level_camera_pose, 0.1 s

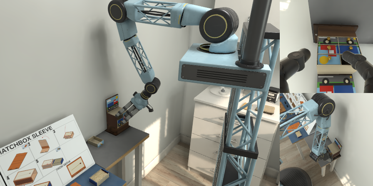R -49 735 1356, -48 83 28, -57 -5 -82, 63, tips 0 -44 176, 30 124 157, 0 42 178, -30 122 159. Camera 1653, 0 40 92, 100 -1 0
R488684589452583528443495418063t500500500i500500500m500500500r500500500

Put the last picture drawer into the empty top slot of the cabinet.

R486683583469590530424495436063r500503497
